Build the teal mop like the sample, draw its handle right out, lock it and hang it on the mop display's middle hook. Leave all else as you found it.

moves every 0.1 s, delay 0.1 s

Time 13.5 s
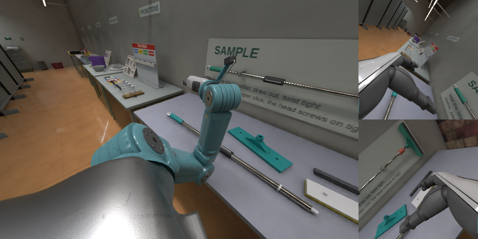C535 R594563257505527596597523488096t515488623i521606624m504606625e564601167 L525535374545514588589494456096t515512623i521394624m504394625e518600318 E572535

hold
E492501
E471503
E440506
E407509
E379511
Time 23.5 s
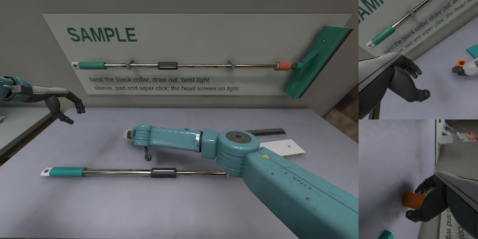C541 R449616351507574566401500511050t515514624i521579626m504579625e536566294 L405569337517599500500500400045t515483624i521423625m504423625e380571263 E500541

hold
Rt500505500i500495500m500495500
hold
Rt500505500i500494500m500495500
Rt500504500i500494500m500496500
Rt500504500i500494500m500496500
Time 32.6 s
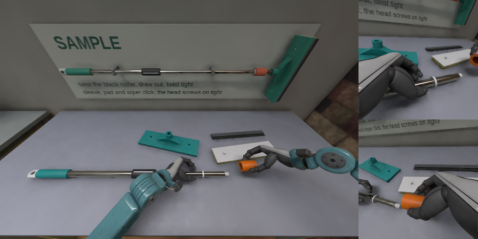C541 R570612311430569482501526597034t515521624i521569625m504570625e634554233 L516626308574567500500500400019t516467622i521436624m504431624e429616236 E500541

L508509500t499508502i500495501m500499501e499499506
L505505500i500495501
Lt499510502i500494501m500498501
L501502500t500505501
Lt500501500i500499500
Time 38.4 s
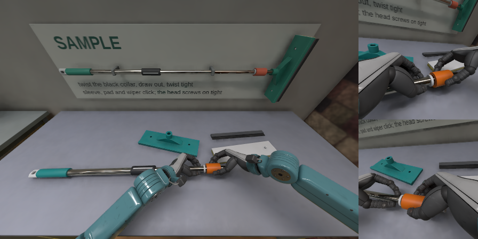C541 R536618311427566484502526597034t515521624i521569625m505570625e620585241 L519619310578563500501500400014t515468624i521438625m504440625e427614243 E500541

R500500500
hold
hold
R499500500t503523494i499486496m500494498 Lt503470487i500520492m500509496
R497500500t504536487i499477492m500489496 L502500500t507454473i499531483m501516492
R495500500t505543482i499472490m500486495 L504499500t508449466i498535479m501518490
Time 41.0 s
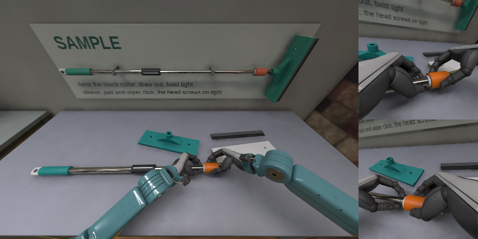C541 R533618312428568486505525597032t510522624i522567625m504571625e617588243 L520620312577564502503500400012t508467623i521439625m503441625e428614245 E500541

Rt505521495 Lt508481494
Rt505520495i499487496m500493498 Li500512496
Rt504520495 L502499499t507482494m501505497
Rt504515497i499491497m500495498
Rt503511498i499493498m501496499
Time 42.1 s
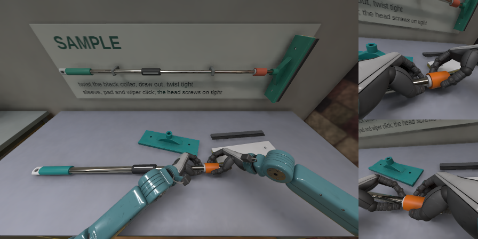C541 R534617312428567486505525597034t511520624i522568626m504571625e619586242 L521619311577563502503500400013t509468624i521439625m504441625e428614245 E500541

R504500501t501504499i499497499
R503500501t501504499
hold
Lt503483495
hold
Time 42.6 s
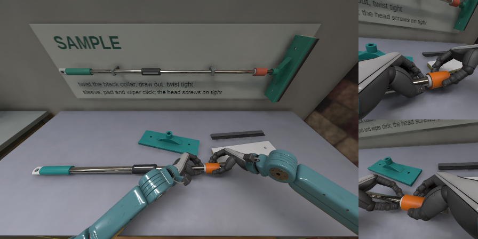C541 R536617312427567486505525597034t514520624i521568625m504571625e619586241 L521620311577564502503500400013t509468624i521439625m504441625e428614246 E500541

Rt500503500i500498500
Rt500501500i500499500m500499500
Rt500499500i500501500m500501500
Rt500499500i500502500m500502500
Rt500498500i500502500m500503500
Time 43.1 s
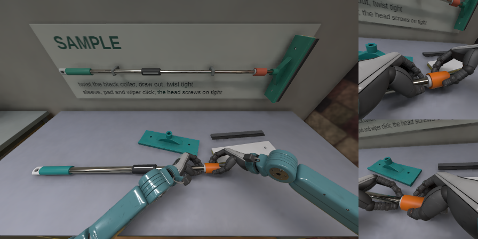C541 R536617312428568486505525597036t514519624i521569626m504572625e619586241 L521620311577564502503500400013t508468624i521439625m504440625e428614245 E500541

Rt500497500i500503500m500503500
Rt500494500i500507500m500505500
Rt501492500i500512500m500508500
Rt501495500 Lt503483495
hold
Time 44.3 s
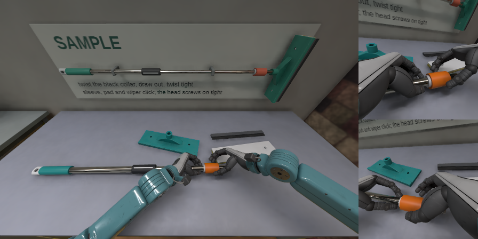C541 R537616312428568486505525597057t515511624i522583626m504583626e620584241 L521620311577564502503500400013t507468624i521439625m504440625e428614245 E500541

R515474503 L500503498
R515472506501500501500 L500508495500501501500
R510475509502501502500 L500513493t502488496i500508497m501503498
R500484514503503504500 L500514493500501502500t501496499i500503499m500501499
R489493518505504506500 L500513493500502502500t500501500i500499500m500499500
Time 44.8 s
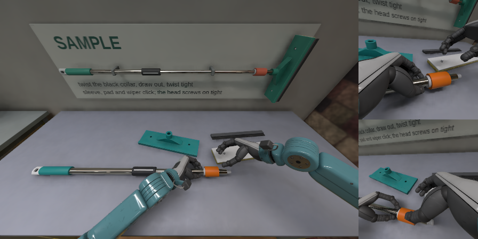C541 R542604317426566489506523597058t515511624i522583626m504583625e624578243 L521625309576565501502500400014t507469623i522440624m504440625e427614243 E500541

R477503524507506508500 L500508495t500501500i500498500m500499500
R468511528509507509500 L500504498t500501500i500498500m500498500
R463516530509508509500 Lt501502500i500497500m500498500
R461517531510508510500 L501501500t502505500i500494500m500493500
R461517531510509510500 L503499499500500499500t505510501i500488501m500488500
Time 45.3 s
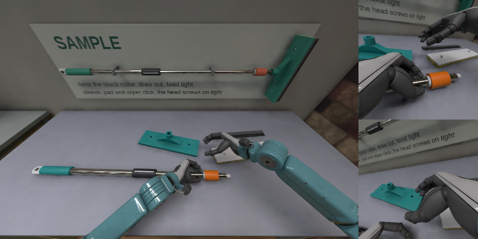C541 R528607330417555506514511598058t515511624i522583626m504583625e612592247 L521627308575566500501500400020t507471624i521436625m504437625e427614242 E500541

R461518530510508510500 L505498499500500498500t506514501i500484501m500485500
R461518531508507508500 L507498499500500497500t505513501i500487501m500487500
R462518531506506506500 L509498499500500496500t503508500i500494500
R468514527 L510498499500500495500
R477511520 L511497499500500495500t501501500
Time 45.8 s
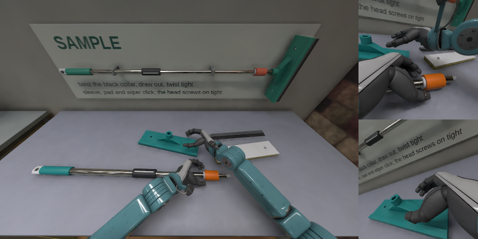C541 R507616348411541523525500597058t515511624i522583626m504583625e582609253 L525626307579561500501500400053t514487625i522419626m504419626e430615240 E500541

R488506511 L511497499500500496500i500499500
L510497499500501496500t501500500
L507498499500501497500
L504498499500500498500
L502499500
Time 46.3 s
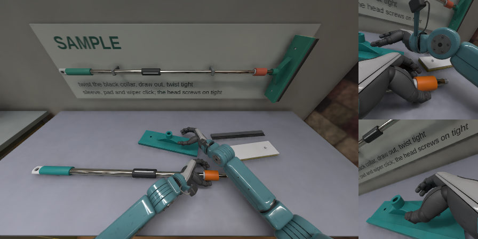C541 R504618351412541523525500597058t515511624i522583626m504583625e579609255 L530624306583556500500500400054t515487625i522419626m504419626e432615240 E500541

L501500500
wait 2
L501501500
L502502500500501500500
L504503500
L506505500501501500500
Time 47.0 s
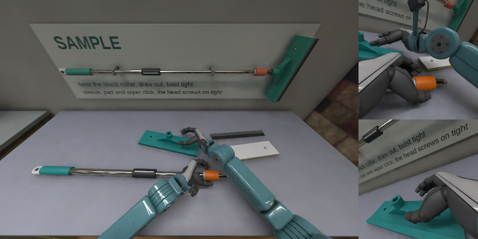C541 R504618351412541523525500597058t515511624i522583626m504583625e579609255 L530625307583556499499500400054t515487625i522419626m504419626e433615240 E500541

L507505500501502500500
L506505500500502500500t500497500i500503500m500503500
L504504501t500495500i500505500m500505500
L504503500m500505500
L502502500500501500500t500496500i500505500m500506500e499499504
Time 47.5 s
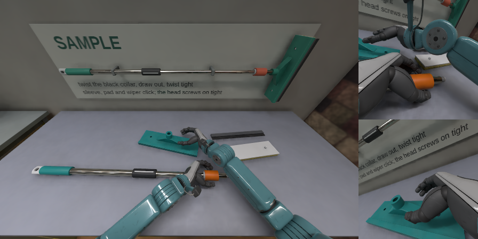C541 R504618351412541523525500597058t515511624i522583626m504583625e579609255 L533627307583556498497500400047t515484625i522422626m504422626e435615241 E500541

L501501500t500496500i500506500m500505500e497499504
Lt500496500i500506500m500505500e498499502
Lt500495500i500506500m500506500
Lt500495500i500503500m500506500
R499501500 L498500499t500500499i500501500m500506500
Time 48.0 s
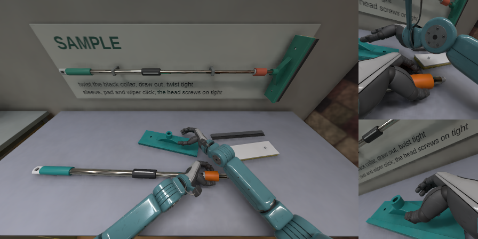C541 R504618351412541523525500597058t515511624i522583626m504583625e579609255 L534628307583556497496500400035t515480625i522429626m504430626e434615242 E500541

R492504502 L492500495t500492499i499507499m500502499
R484508503t500503500i500498500m500497500 L485499491500501500500t502477494i499516496m500506497
R479510504t500505500i500495500m500495500 L478498488500502499500t503463487i499523492m501510495
R478511504m500495500 L474498486500503499500t504460484i499526490m501512495
R479510504t500504500i500495500m500496500 L473497485500503499500i499527490m501513495
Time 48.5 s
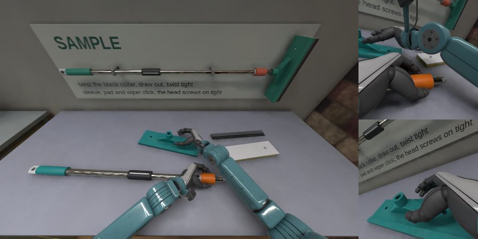C541 R498620352412541523525500597053t515513624i522581626m504580626e574610256 L528627303583556496495500400031t515478624i521431626m504432625e428615240 E500541

R480509504t500508499i499495499m500497499 L475497486500503499500
R483507504t500501500i500497500m500498500 L480497489500503500500
R487505504t500504500i500495500m500495500 L487498493t506461484
R492504503t499503500i500496500
R495503501i500495500m500495500
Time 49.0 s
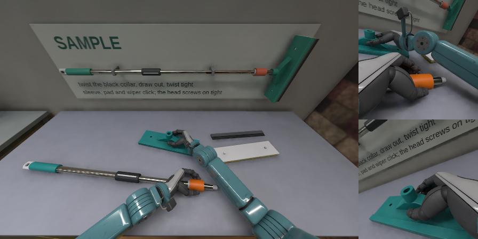C541 R488625354412541523525500597039t516519624i521573625m504574625e564610259 L517626297583555492491500400031t514477624i523431626m505432625e414612236 E500541

Rt500504500i500495500m500495500 L500500500
R499501500500500500500i499500500m500495500
Rt500504500i500501500m500495500
Rt500504500m500495500
Rt500499500m499497500
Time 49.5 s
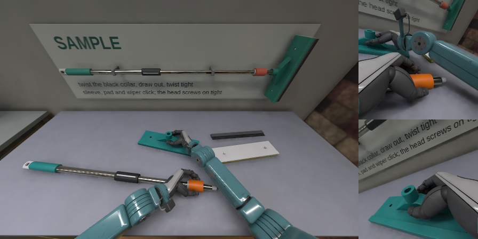C541 R487625355412541523525500597031t515523624i521571626m505568626e563610259 L517626297583555492491500400031t514477624i523431626m505432625e414612236 E500541

Rt501514497i500490498m500495498 Lt507461484
Rt503529491i499481495m500491496
Rt504538484i499476491m500487494
Rt504536485i499478492
Rt504537484i499477491m500486494
hold
R500498500
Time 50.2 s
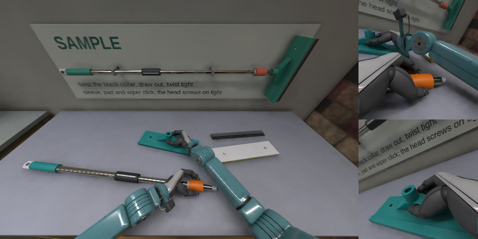C541 R487625355412541523525500597026t515526624i521567625m504567625e563610259 L516626297583555492490500400031t515477624i523431626m505432625e414612236 E500541

R501494500
R501484500e504499503 Lt508461484
R500472500t504533487i500479493m500487495 L500499500
R504467499t505536484i500477491m501485494
R512470498500498501500
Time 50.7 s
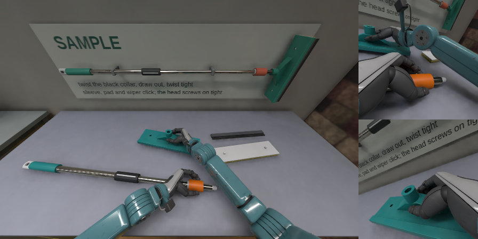C541 R488618354412541523525500597026t515526624i521567625m504567625e564609260 L517626297583555492490500400031t516477624i523431626m505432625e414612236 E500541

R523477497500497500500
R535484495500496500500
R545491492500494500500
R552496491500493500500
R555498491500493501500e564473496
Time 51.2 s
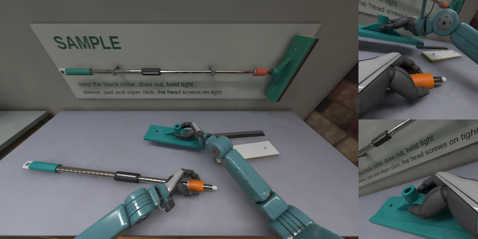C541 R504609351410541517518500598026t515526624i521567625m505567625e586604260 L517626297583555492490500400031t516477624i523431626m505432625e414612236 E500541

R555499491500493501500e564465496
R555498491500493500500
R556499491500493500500
R557499491500493500500
R556498491500494500500
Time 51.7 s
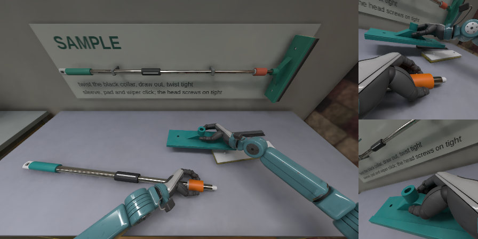C541 R533609346409541506506500600026t515526624i521567625m505567625e614586256 L516626297583555492490500400031t516477624i523431626m505432625e414612236 E500541

R554497491500493501500
R554498491500493501500
R554498490500493501500
R554498490500493500500
R553499491500493500500
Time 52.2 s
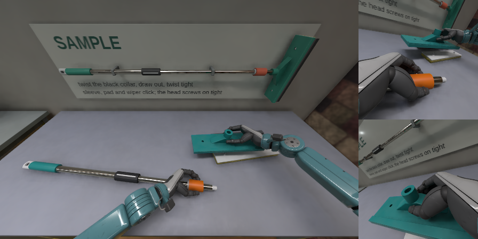C541 R562608341409541495495499600026t515526624i521567625m505567625e619583248 L516626297583555492490500400031t516477624i523431626m505432625e414612236 E500541

R551501491499493501500
R541505493499494501500
R526511495
R511514497500498500500
R503513499
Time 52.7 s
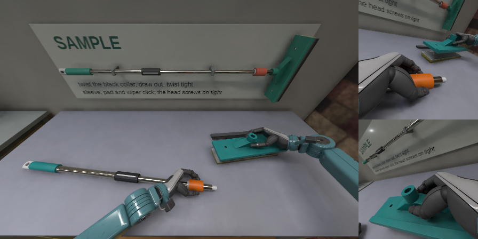C541 R583611337409540487486499599026t515526624i521567625m505567625e619583250 L516626297583555492490500400031t516477624i523431626m505432625e414612236 E500541

R500508500
hold
hold
hold
hold
R500501500
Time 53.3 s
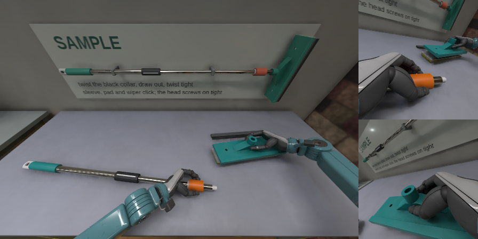C541 R583614337410540487485500599026t515526624i521567625m505567625e618584251 L517626297583555492490500400031t516477624i523431626m505432625e414612236 E500541

R500502500499501500500
R500504500
R500506500499501500500
R500507500
R500507500
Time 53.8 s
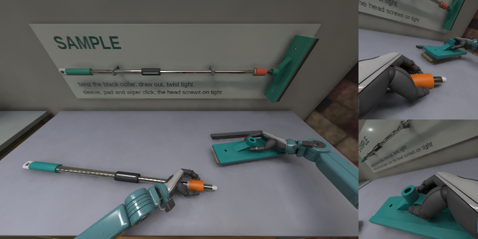C541 R583616337409540487486501599026t515526624i521567625m505567625e617585251 L517626297583555492490500400031t516477624i523431626m505432625e414612236 E500541

R500506500500501499500
R500506500
R500507500
R500508500
R500508500
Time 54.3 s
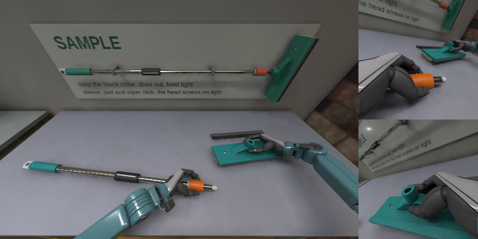C541 R583620337409540488487501599026t515526624i521566625m505567625e616586251 L517626297583555492490500400031t516477624i523431626m505432625e414612236 E500541

R500512499
R500514499
R500517499
R500519499m499486495 Lt508461484i497527490
R500519499
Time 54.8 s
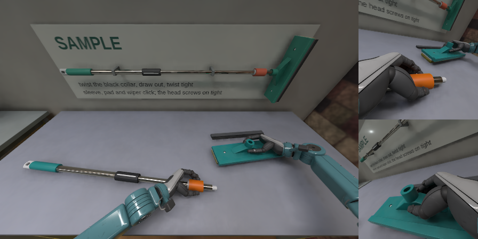C541 R584621338409539489487498599026t518526624i522566625m507566625e615587254 L517626297583555492490501400031t516477624i523431626m505432625e414612237 E500541

hold
R499519499
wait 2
R499514498
R499508498
R499496499
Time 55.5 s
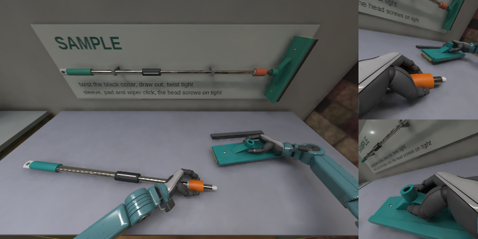C541 R583621338409540488487498599026t518526624i522566625m507566625e615587253 L517626297583555492490501401031t517477624i522431626m505432625e414612237 E500541

R499482499e512488493
R499469500e515484493 L500497502499499499500
R500463501500501498500 L500495504497498499500e500498508
R499465504502501496500 L501492510495498499500e502498515
R498468507504502494500 L502488516493498499500e505498519
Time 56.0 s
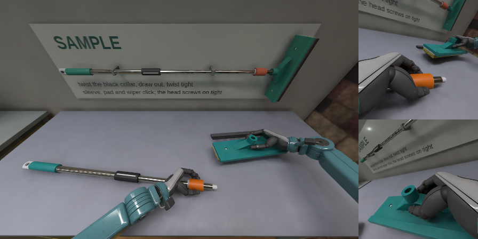C541 R583609337410543488488501599026t515526624i521566625m505567625e621580249 L517625298584554491491498400031t517477624i522431626m505432625e414611240 E500541

R497471510506503491500 L504484521490498497500e508498524
R496473513507504488500 L505480525488498497500e510496529
R495475516508505486500 L505477528487497497500e512495532
R495477517508505485500 L504477528486497497500e513493532
R495478516509505484500t506537485 L504477528486497496500t504461484m500512496
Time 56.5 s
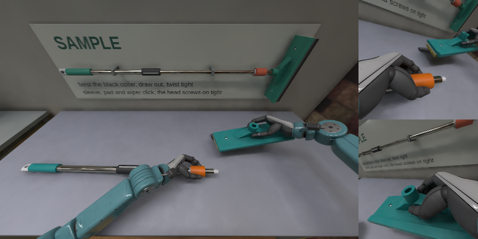C541 R581595344421561500493491599026t515526624i521566625m505567625e626571249 L519615310586548484494478403030t518477624i522430626m505433625e419609255 E500541

R495479515510505484500 L505477529487497496500
R494481513510505484500 L505477529487497496500
R494482511509505484500 L505477529486497496500
R494483509509505484500 L505477529486498497500
R494485508509505484500 L505477528487498497500e510480533
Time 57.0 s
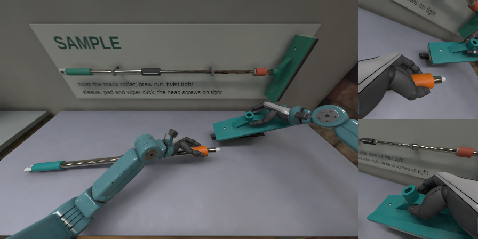C541 R579586352442580518497477597026t516526624i521566624m505566625e628564252 L522603325590536477496454411030t518477624i522430626m504433625e428603271 E500541

R494487506509505484500 L505477528486497496500e503473535
R493488504509505484500 L505478528486497496500e501470534
R493489503510505484500 L504477528487497497500e506473529
R493490503510504484500 L504479525488498497500e512478522
R493490503509504484500 L503484519491498498500
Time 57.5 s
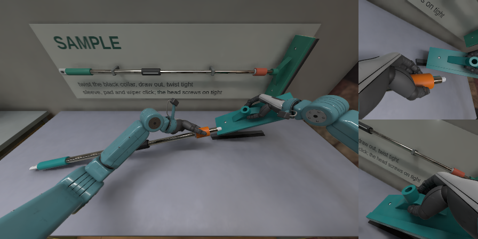C541 R576581356469588536496461592026t517526624i521566624m505566625e627564254 L525590339593524473495434425030t517477624i522430626m504433625e431589286 E500541

R493490501509505483500 L502490512494498498500t504461484
R491493499509505483500
R490494497510505483500 L500498501
R489495494510505484500 L500499500
R488497492509505484500
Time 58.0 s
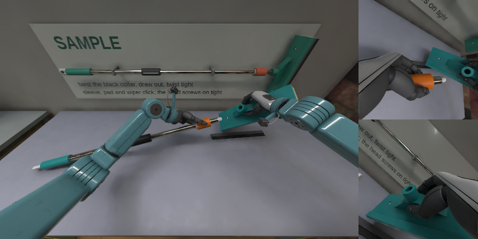C541 R573577356500586552491449585026t518525624i521566624m505565625e623569259 L526587344594520473495429430030t516477624i522430626m504433626e433587288 E500541

R487499490509505484500
R486500489509505483500
R486501488509505483500t501538484
R485501487509505484500
R486501487509504484500
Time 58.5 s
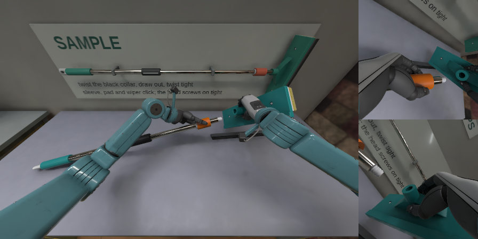C541 R567577351528572563482440578025t519525624i521566624m505565625e616577263 L526587344594520473495429430030t516477624i522430626m504433626e433587288 E500541

R487500488508504485500 L500500500500501500500
R490500491506503489500
R494500495504502493500t499538484
R497499497502501496500
hold
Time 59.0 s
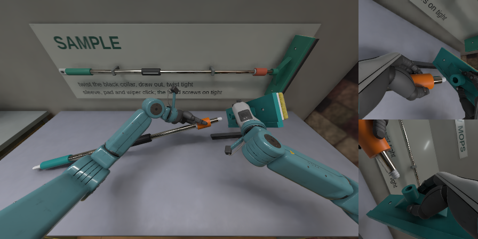C541 R562577347545558568473436572025t519525624i521566624m505565625e611582265 L526587344594520472495429430030t516477624i522430626m504433626e433587289 E500541

hold
hold
R498500500501500499500
R496501501501500498500
R493503501500500496500
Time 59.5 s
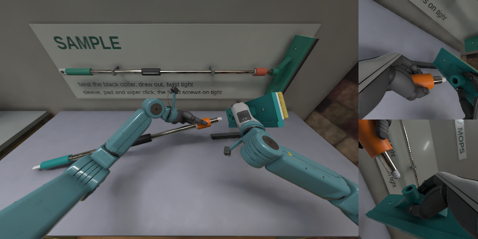C541 R562577347546557569473435571026t518525624i521566624m505565625e611583265 L526587344594520472495429430030t516477624i522430626m504433626e433587289 E500541

R490503501500500495500e493502507
R488503501501500495500e492503508
R488503500501500495500
R490503500
R491502500500500498500t499537484i499478492
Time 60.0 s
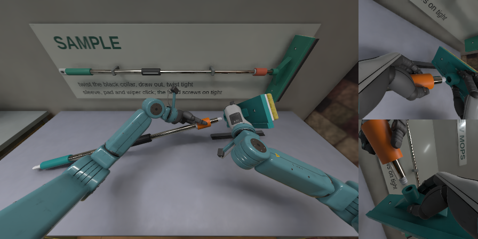C541 R557579347550552569468437571025t518525624i521566624m505565625e606585268 L526587344594520472495429430030t516477624i522430626m504433626e433587289 E500541

R492501499
R493501499
R494501499 L500499499501500500500
R495500499499500499500 L500499499503499501500
R496499499497500499500 L500499499508498501500
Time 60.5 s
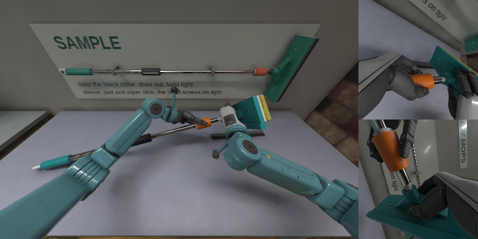C541 R553580347551552569467438571026t517525624i520566625m505565625e603587270 L526587344594521473495430429030t516477624i522430626m504433626e433587288 E500541

R497499499496501499500 L500499499513497502500t504462485m501513495
R498499500494501499500 L500499498516496502500
R498499500494501499500 L500498498518496503500
R499498500494501499500t499537484m500487494 L500498498518496503500
R499498500493501498500 L501498498518496502500
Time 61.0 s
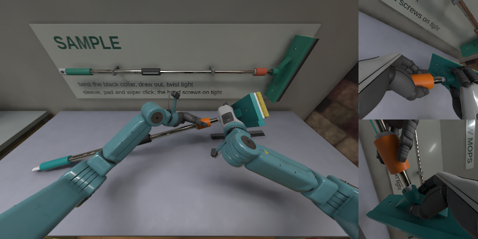C541 R552580347552557563468444577026t517526624i520566625m505565625e601586273 L526587344594530485503450413031t516477624i522430626m505432626e430591285 E500541

R499499500493501498500 L501498498518496502500
R499499500494502499500 L500499498518496502500
R499499500494502499500 L500499498518496502500
R499499500493501499500 L500498498518496503500
R499498500493501499500 L501498498518496503500
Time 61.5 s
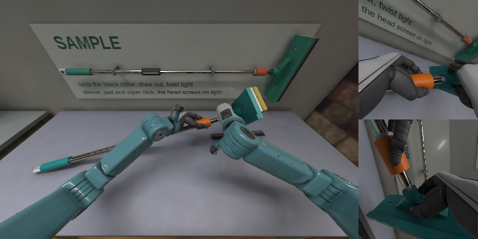C541 R552580347555563555469454583026t517526624i520566625m504566625e597585277 L526587344593536503511481403031t516477624i522430626m505433626e429597279 E500541

R499499500494501498500t498537485 L501499498518496502500
R499499500494502498500 L500499498518497502500e501511487
R499499500494502499500 L501499498518497503500
R499499500494501499500e496494507 L501499498518496503500
R500499500493501499500 L501499498518496502500
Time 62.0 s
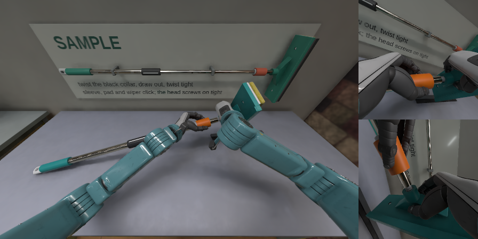C541 R552580347557567547471464588026t516526624i520566625m504566625e595583280 L526586344591537520517510402031t516477624i522430626m505433626e430602273 E500541

R500499500493501499500 L501499498519496502500
R499500501494501499500 L500500498519496503500e509512482
R499499501494501498500 L500499498517496503500
R499499500494501498500 L500499498516497502500
R499499500496501499500 L501499498512498501500
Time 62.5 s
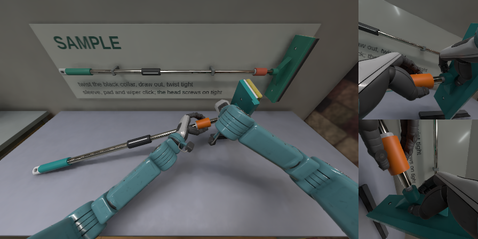C541 R552580348560572536473476593026t516526624i520566625m504566625e591581284 L526586343587530539524544413031t516477624i522430626m505433626e437609261 E500541

R500500500497500499500 L500500499508498501500
R500499500
hold
R500499500500500500500 L500499499
hold
hold
